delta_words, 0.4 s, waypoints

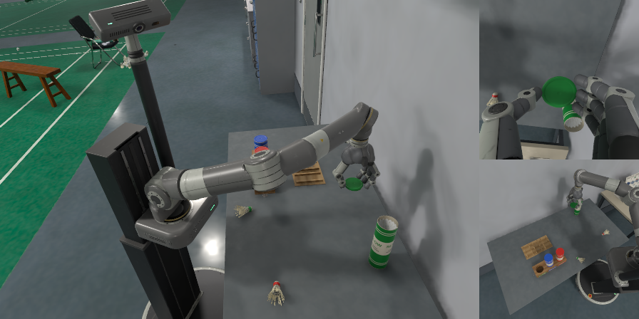R 360 828 933, 3 100 2, 99 -3 15, 64, tips 0 -44 176, 30 36 177, 0 43 178, -30 38 177. Base. Camera 1133, -6 59 80, 100 9 0

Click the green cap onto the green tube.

R right 75 up 3 near 140 ccw 5 close 16t500505499i500500500m500493499r500500500 B500500500
